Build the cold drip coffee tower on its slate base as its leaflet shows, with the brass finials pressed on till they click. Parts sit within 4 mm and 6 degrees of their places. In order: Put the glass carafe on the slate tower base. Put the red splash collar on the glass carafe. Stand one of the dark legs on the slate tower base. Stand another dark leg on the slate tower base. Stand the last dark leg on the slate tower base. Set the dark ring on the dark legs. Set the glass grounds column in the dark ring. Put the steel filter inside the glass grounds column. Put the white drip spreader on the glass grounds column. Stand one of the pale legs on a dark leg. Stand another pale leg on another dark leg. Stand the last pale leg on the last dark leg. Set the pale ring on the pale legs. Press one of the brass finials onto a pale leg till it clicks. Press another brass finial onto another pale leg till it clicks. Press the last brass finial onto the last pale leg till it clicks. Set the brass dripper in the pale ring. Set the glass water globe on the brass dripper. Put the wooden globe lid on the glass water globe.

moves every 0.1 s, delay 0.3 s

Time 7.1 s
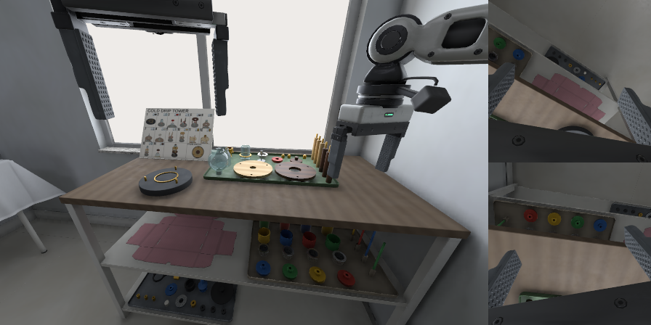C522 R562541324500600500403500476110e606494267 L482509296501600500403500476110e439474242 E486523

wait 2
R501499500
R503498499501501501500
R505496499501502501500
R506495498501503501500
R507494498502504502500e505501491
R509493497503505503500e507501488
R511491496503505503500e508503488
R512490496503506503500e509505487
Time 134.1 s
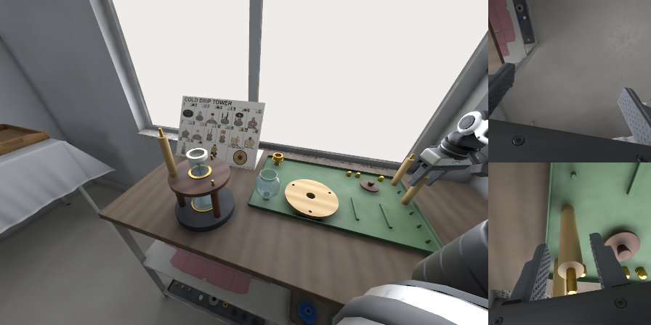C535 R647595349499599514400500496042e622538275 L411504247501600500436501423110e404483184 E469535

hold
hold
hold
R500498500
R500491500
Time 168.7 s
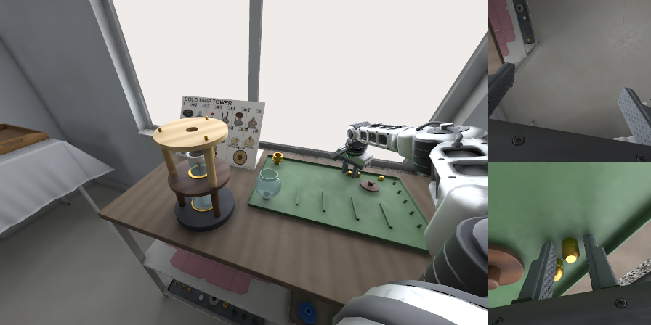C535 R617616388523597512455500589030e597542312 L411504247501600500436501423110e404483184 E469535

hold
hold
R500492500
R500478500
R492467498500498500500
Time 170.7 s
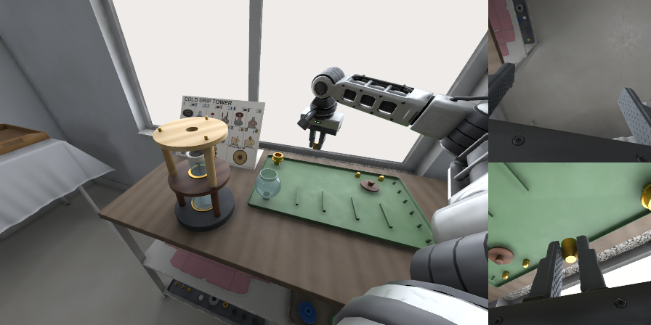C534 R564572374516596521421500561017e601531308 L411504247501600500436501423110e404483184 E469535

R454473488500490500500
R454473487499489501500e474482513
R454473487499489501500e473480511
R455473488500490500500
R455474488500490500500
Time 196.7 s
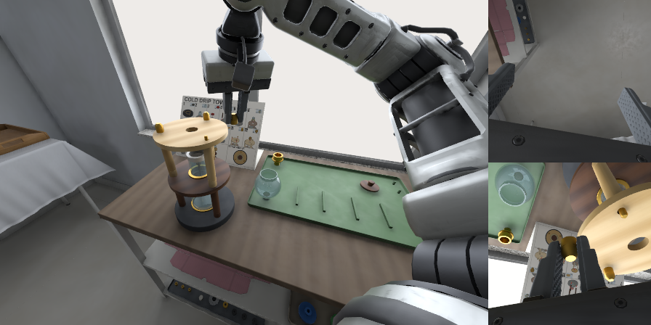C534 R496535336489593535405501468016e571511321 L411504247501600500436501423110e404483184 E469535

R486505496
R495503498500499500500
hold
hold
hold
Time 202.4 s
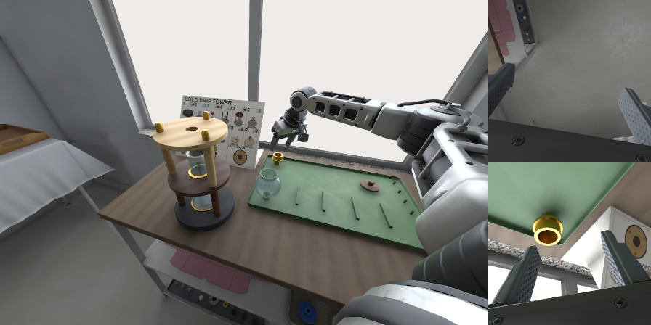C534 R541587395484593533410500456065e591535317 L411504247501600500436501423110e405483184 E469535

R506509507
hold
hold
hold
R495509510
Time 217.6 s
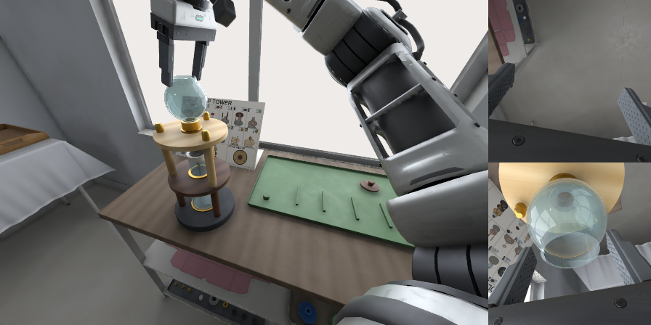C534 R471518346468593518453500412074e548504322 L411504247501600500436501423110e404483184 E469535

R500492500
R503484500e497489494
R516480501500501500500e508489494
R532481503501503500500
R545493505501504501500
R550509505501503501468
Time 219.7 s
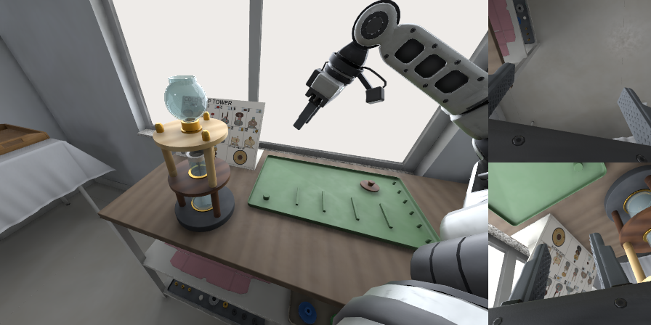C535 R544546353467590528437501422042e610533298 L411504247501600500436501423110e404483184 E469535

R546529505501503501500e512513470
R546529505501504500500e510510472
R546529504501504500500e507509476
R545529504501504501500e506508477
R546529504501504501500e504507481
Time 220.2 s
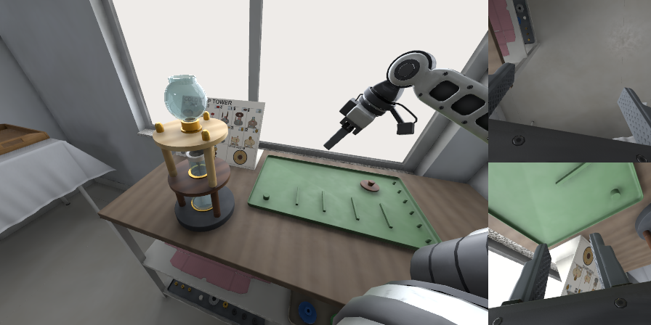C535 R569562355467589531433501426042e620541280 L411504247501600500436501423110e404483184 E469535

R546530504500503500500
R545529505501503500500
R545529504501504501500
R546529504501504501500
R546529504501504500500e499507500
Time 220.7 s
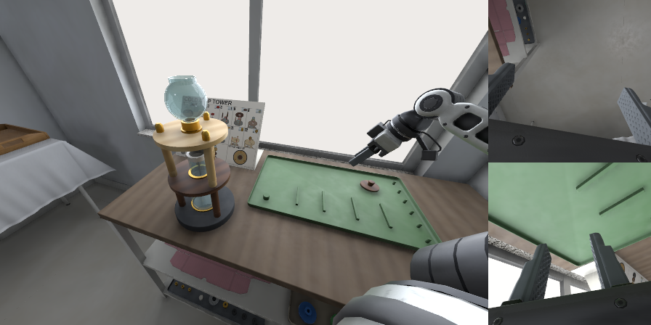C534 R594578358468589534428501431042e623545269 L411504247501600500436501423110e404483184 E469535

R545529505501504500500
R541527504501503501500
R537523504500503500500
R530518503500503500500
R521513502
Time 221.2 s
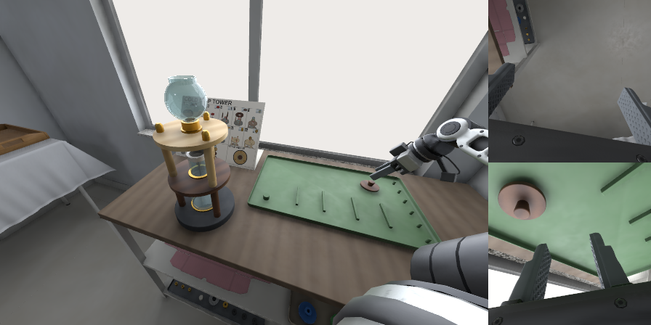C535 R619595360469587538423501436042e623547268 L411504247501600500436501423110e404483184 E469535

R512507501
hold
hold
hold
R493508509
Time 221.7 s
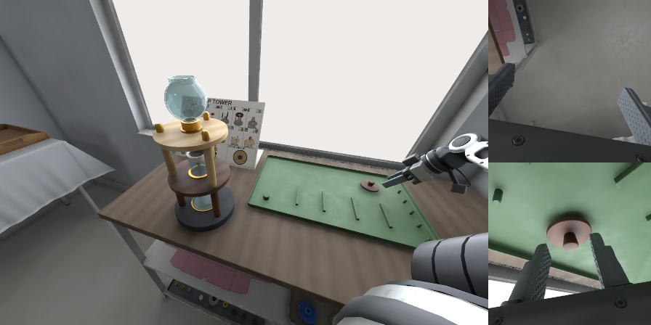C535 R633603361470587539421500438042e621548274 L411504247501600500436501423110e404483184 E469535

R487515519
R486517520
R489516514
R494512508
R498508504
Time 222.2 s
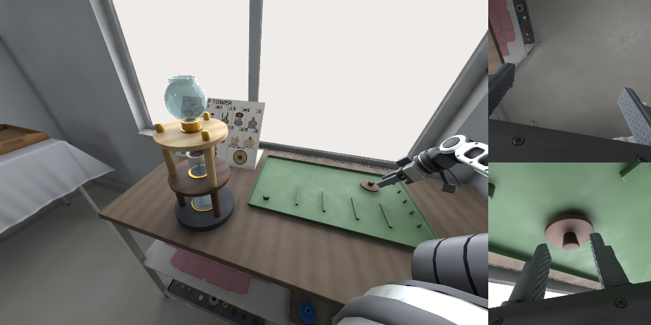C534 R630607365470587539421500438042e620547278 L411504247501600500436501423110e404483184 E469535

hold
hold
R500500500
R500500500500500500466
R500500500
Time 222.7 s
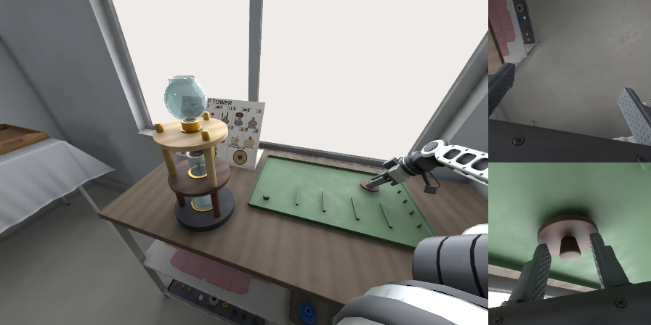C535 R627612369470587539421500438042e618547283 L411504247501600500436501423110e404483184 E469535

hold
hold
R500498500
R500486500
R497472500
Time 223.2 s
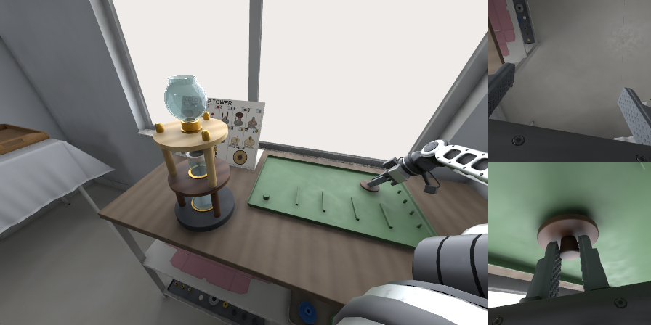C534 R627612369470587539421500438020e618547283 L411504247501600500436501423110e404483184 E469535

R485463498
R472460496
R463462494e505503483
R458466493
R456468494
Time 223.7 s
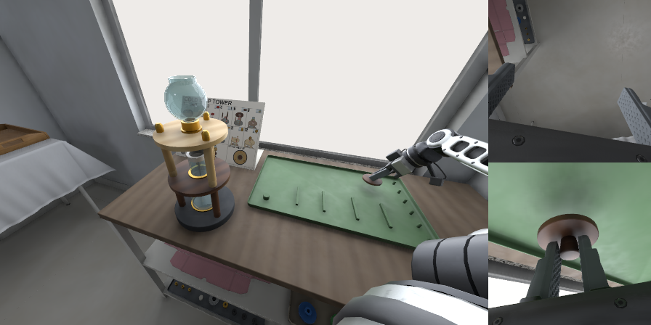C535 R625602369470587539421501439020e620546279 L411504247501600500436501423110e404483184 E469535

R455469494
R455468494
R455468493
R455469493e498498508
R455469494e496499514
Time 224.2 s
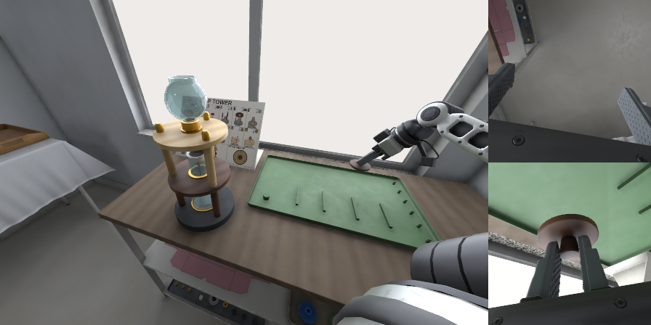C535 R602583366471587539421501439020e622546273 L411504247501600500436501423110e404483184 E469535

R456468494e495493518
R456468493e494492519
R455469493
R456468494
R456469494
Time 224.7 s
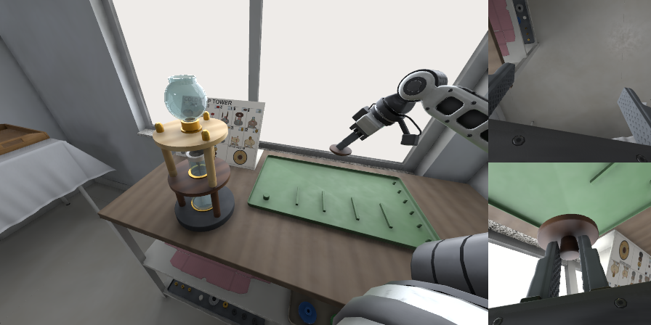C535 R578565362470587539421501439020e620543279 L411504247501600500436501423110e405483184 E469535

R455468494
R455468493
R456468493
R456468494
R456468494
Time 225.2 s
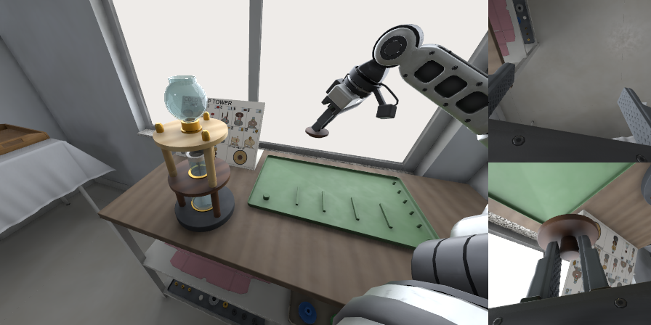C535 R554548359470587539421501439020e614536293 L411504247501600500436501423110e404483184 E469535

R456468493
R456468493e468473522
R455469494e465470519
R456469494e463471516
R456469494e460471513
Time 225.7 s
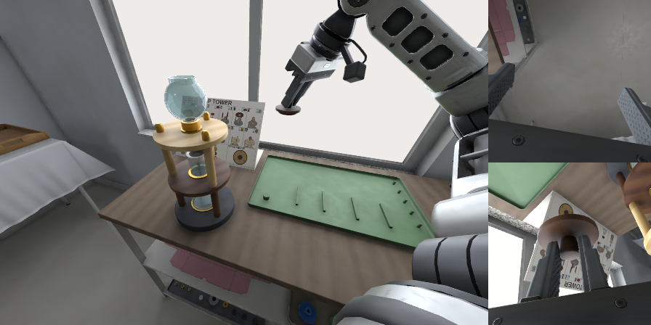C535 R530530355470587539421500439020e600524309 L411504247501600500436501423110e404483184 E469535

R456468493
R455468493
R455470493
R453478493
R452488493
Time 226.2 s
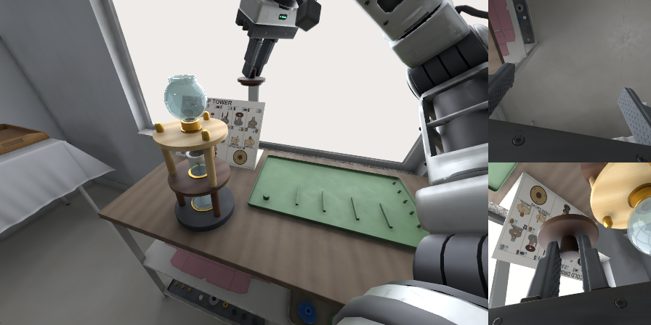C535 R505513352470587539421500439020e578507317 L411504247501600500436501423110e405483184 E469535

R455498494e465488497
R461504495
R471505496
R480505497
R490503498
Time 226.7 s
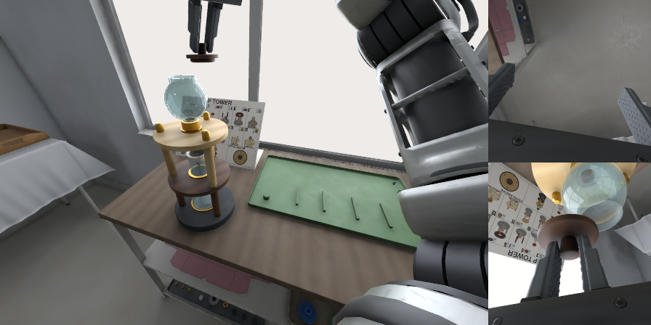C534 R480504348471587539421501439020e555497317 L411504247501600500436501423110e405483184 E469535

R497501500
hold
R500500500
hold
R500505499
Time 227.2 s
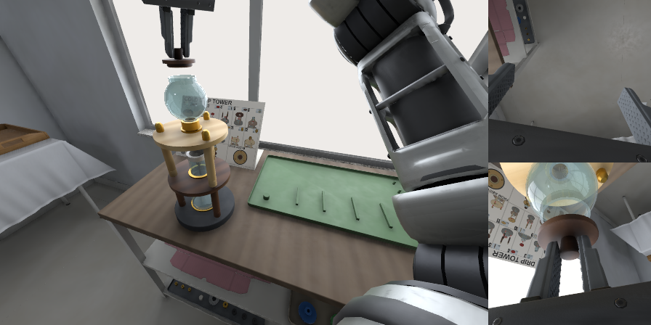C534 R471505347470587539421501439020e548496317 L411504247501600500436501423110e405483184 E469535

R500509499501500501500
R501510500
R501508500
R500507500
R500507500
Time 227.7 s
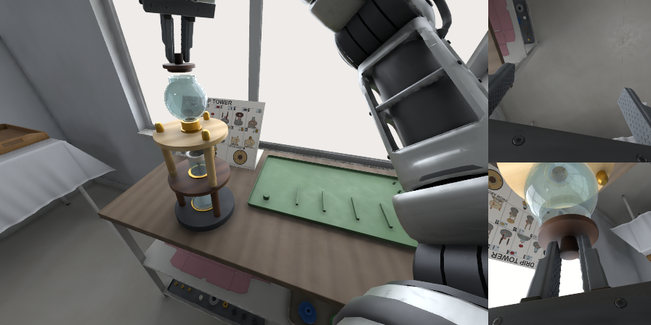C535 R470508346469587540421500438020e549497318 L411504247501600500436501423110e405483184 E469535

R500506500
R500504500
hold
hold
R500501500500500500517
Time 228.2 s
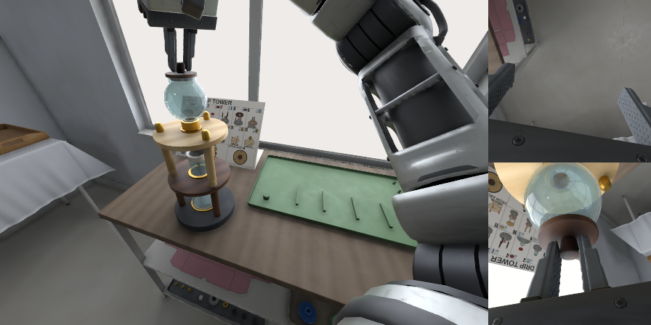C535 R471512346469586540421500438020e550499319 L411504247501600500436501423110e405483184 E469535

hold
hold
hold
R500494500
R500484500
R508478498
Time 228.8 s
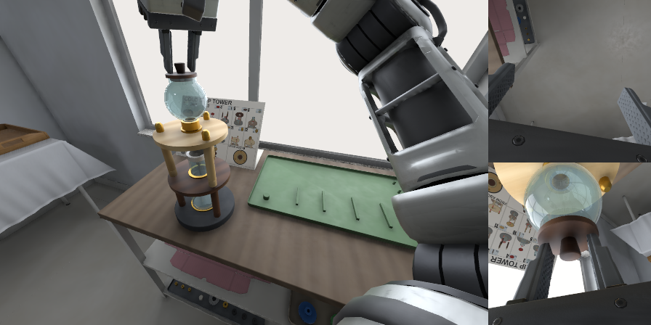C535 R471512346469586540421500438037e550499319 L411504247501600500436501423110e405483184 E469535

R522478495
R536484493500500500533e527495496
R543492491e536500497
R545497491
R544498491
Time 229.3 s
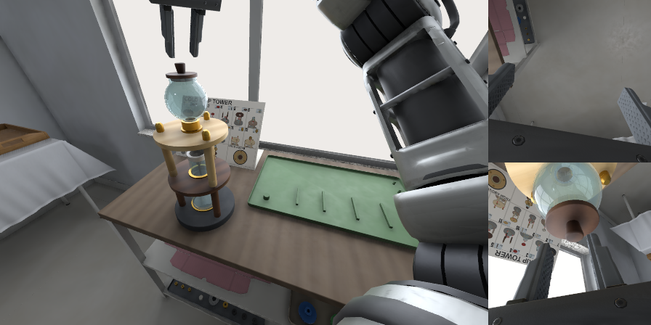C534 R475504345469586540421500438037e552496317 L411504247501600500436501423110e405483184 E469535

R540498492
R533499493e529503492
R526499494e524499490
R520499496e517500493
R512500498
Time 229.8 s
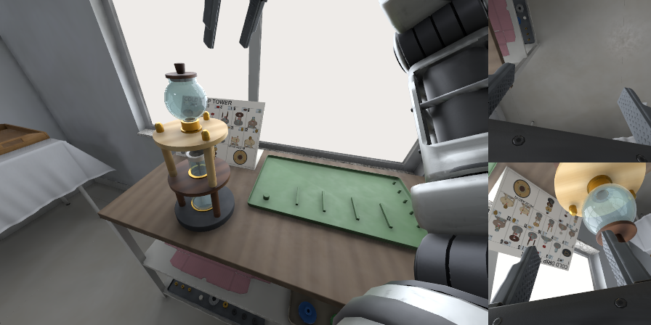C535 R498501341469586540421500438070e571499316 L411504247501600500436501423110e404483184 E469535

R505500499
hold
hold
hold
hold
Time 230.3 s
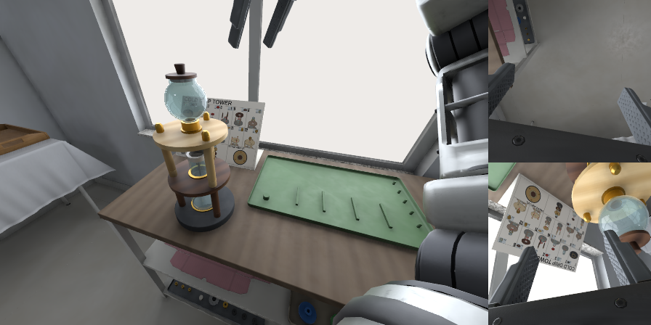C535 R507501339469586540421500438070e579500313 L411504247501600500436501423110e404483184 E469535

hold
hold
hold
hold
hold
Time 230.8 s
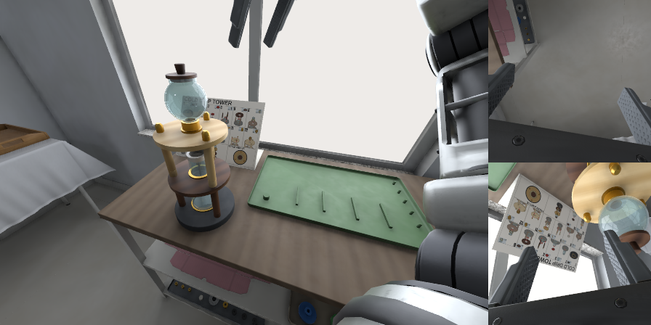C535 R507501339469587540421500438070e579500313 L411504247501600500436501423110e404483184 E469535

hold
hold
hold
hold
hold
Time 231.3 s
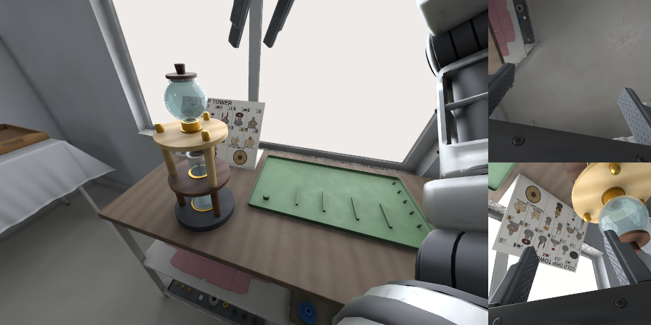C535 R507501339469587540421500438070e579500313 L411504247501600500436501423110e404483184 E469535

done
